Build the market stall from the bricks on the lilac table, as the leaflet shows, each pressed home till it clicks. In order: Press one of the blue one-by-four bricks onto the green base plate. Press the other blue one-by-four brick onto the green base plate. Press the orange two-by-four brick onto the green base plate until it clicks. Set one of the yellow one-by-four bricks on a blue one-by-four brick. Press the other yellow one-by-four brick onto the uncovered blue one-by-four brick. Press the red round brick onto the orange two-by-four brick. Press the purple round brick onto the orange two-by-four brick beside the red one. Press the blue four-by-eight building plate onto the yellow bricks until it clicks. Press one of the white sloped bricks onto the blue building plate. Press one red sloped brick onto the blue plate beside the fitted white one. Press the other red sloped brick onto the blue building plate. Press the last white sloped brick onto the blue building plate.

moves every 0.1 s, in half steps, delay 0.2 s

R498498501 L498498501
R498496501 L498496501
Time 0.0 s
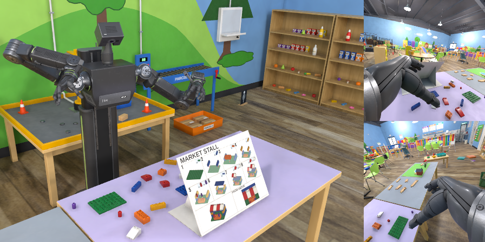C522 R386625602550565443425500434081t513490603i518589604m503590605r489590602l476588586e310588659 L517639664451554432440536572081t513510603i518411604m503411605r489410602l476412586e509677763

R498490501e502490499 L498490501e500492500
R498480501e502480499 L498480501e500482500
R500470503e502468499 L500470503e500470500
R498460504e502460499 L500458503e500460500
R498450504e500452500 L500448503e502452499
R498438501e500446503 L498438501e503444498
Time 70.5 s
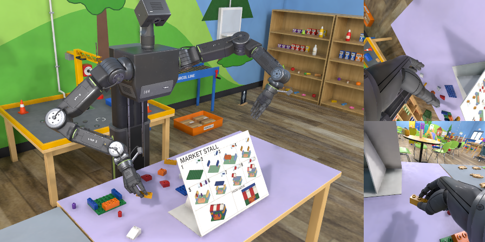C522 R467703547550587502512496401009t513529603i520551605m503550605r492534550l484529550e374647595 L596646632443560444499431427081t513510603i518411604m503410605r489410602l476412586e578576697

R415494505491548501500e488512593
R415494505492548503500
R416496504492550503500
R416498504492550503500
R416500504492550503500
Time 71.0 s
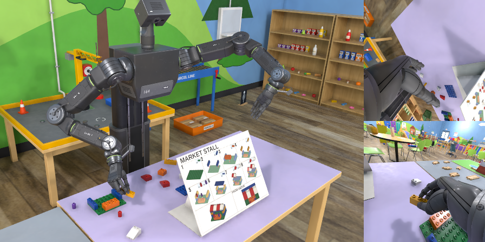C522 R450701547547587482479491403009t513529603i520551605m503550605r492534550l484529550e370649614 L596646633443560444499431427081t513510603i518411604m503410605r489410602l476412586e579576697

R416502504492548503500e517514572
R417502505494548505500e518512563
R419504504494548505500e521514556
R419504504494548505500e526516550
R422514502494546505500
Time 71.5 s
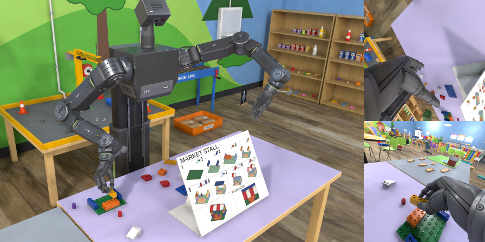C522 R433700547536586463448486416009t513529603i520551605m503550605r492534550l484529550e372651629 L596646633443560444499431427081t513510603i518411604m503410605r489410602l476412586e579576697

R430524502495542506500
R450538502496530505500
R471542501
R487534502498508501500
R494520502500504500500
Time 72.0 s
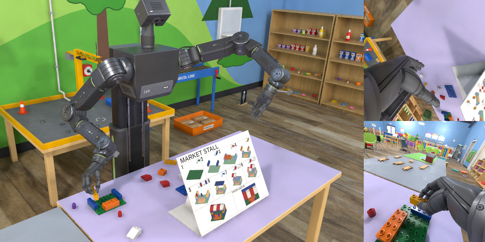C522 R418703547520585452426481435009t514529603i520551605m503550604r492534550l484529550e378655638 L596646633443560444499431427081t513510603i518411604m503410605r489410602l476412586e579576697

R498508501
hold
hold
R497500502495492496500e486488501
R497500502488484494500
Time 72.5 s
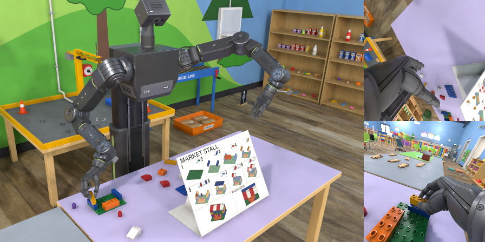C522 R417708547518585451424480438009t514529603i520551605m503550604r492534550l484529550e380656639 L596646632443560444499431427081t513510603i518411604m503410605r489410602l476412586e579576697

R494500502484478492500
R494500502484476492500
R494500502483476490500
R495502504484478492500
R498506504488484494500
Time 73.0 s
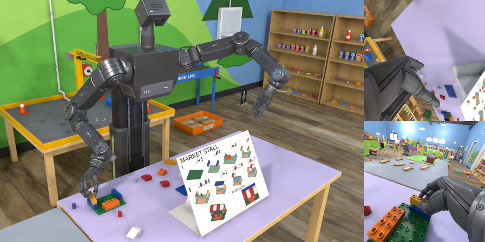C522 R417708547526581447430478432009t514529603i520551605m503550604r492534550l484529550e377653641 L596646633443560444499431427081t513510603i518411604m503410605r489410602l476412586e579576697

R498508504
hold
hold
hold
hold
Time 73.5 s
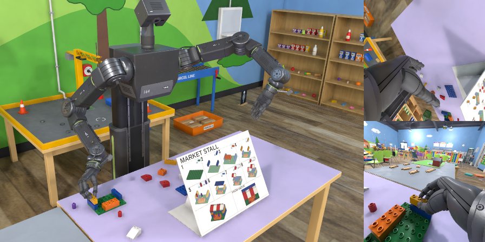C522 R417709547535576444436475427009t514529603i520551605m503550604r492534550l484529550e376651643 L596646632443560444499431427081t513510603i518411604m503410605r489410602l476412586e579576697

R497502500499498498500e496496495
hold
R497504500499498498500
R498504501
R498506501
R498506501
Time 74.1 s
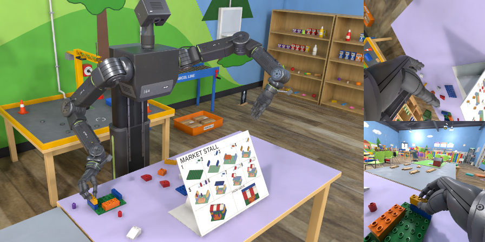C522 R417709547536575444437475426009t514529603i520551605m503550604r492534550l484529550e375651643 L596646632443560444499431427081t513510603i518411604m503410605r489410602l476412586e579576697

R498508501
R498510501
R498514501
R498516501
R500518500
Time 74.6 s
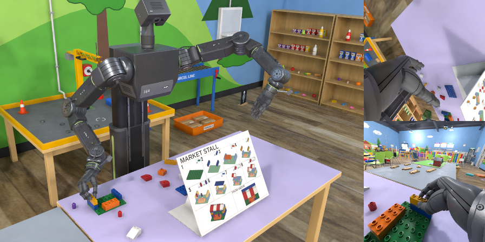C522 R417710547536575444437475426009t514530603i520552605m503550604r492534550l484529550e376651643 L596646633443560444499431427081t513510603i518411604m503410605r489410602l476412586e579576697

R500516500
hold
hold
hold
R499508498t500511496i498493498m500493497l500500501
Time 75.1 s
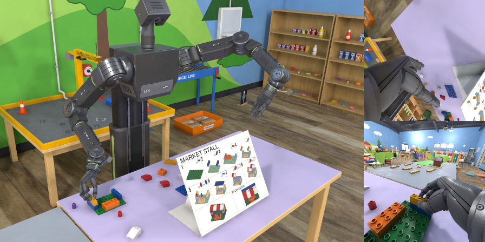C522 R417711547536574444437475426008t515531603i521553605m503550605r492534550l484529550e377652643 L596646633443560444499431428081t513510603i518411604m503410605r489410602l476412586e579576697

R499504498t499500500i500499500m500499500l500501500
R499500498t500499500i500501500m500501500l501500500
R499494498t500498500i500501500m500501500l501500500
R500470500502498499500t500498500i500502500m500502500e481482494
R504446502500494500500t500498500i500503500m500502500e466468490
R513438511502482503500t499492501i500507500m501508500r500500502l500501500
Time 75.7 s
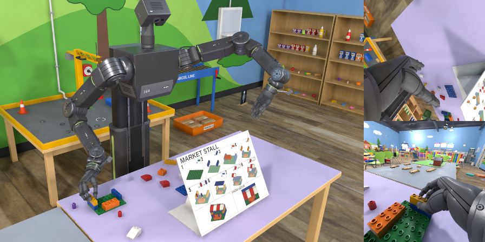C522 R417710547536575444437475426013t515528603i521555606m503552605r492534549l484529550e376651643 L596646632443560444499431427081t513510603i518411604m503410605r489410602l476412586e579576697

R524446520505470506500t499492501i499505500l499502499
R535464524506458508500t498493501m502505500r500501504
R542478527507454510500r500500503l499502500
R542488527507452510500t499498500r500501503l500501500
R542492527505452511500r500500502l500501500e459452450
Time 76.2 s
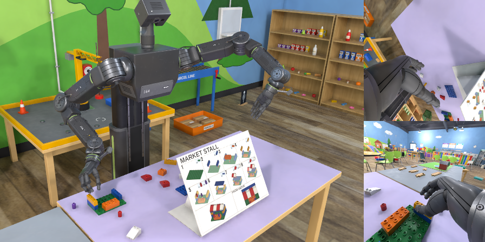C522 R420700549541577451449475418027t514520604i520561606m504560605r492534552l483531550e368643640 L596646633443560444499431427081t513510603i518411604m503410605r489410602l476412586e579576697

R540494528505452511500l500501500e463452443
R543492528505452511500e467454437
R541492530504452512500e472456437
R543492528503452510500e478460432
R543494528503450510500
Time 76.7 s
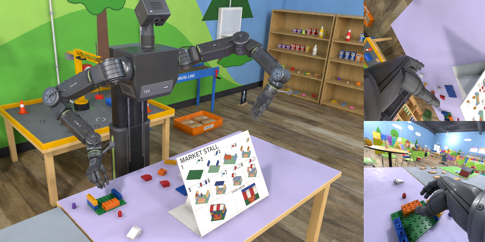C522 R430699555548583470481476405029t513518604i520561606m505560605r492534555l482532550e360633630 L596646632443560444499431427081t513510603i518411604m503410605r489410602l476412586e579576697

R543494528501450512500
R544494530501452512500r500500501e492470434
R544492530499452513500e497476438
R544492530499452513500e501476433
R544492530499452513500
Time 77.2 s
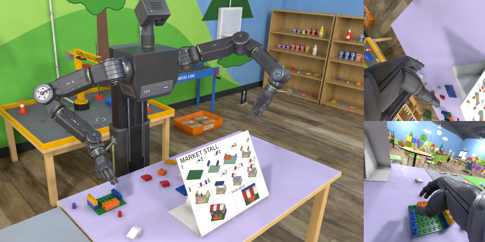C522 R439698562548587488517478404029t513518604i520561606m505560605r492534555l482532550e356626616 L596646632443560444499431427081t513510603i518411604m503410605r489410602l476412586e579576697

R544494530499452513500
R542496531497452512500
R542496534497452512500
R541494537495452511500
R543494538495452511500
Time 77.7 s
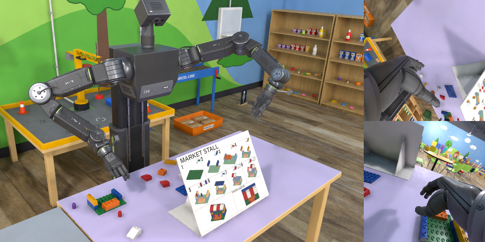C522 R448697568541591502549480415029t513518604i520561606m505560605r492534556l482532550e357621601 L596646632443560444499431427081t513510603i518411604m503410605r489410602l476412586e579576697

R543496538493452510500
R540496538493452510500
R538496539493452510500
R536496540493452510500
R536498540491452509500
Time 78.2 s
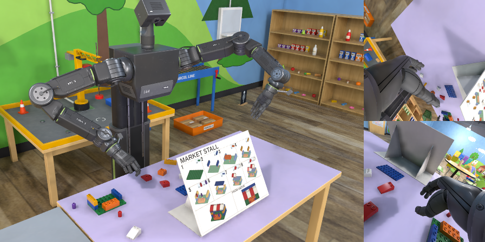C522 R457696576531594511576482438029t513518604i520561606m505560605r492534556l482532550e364616583 L596646632443560444499431427081t513510603i518411604m503410605r489410602l476412586e579576697

R536498543490452510500
R536498546490452507500
R537498547489452505500
R535498549489450505500
R535498551489450505500
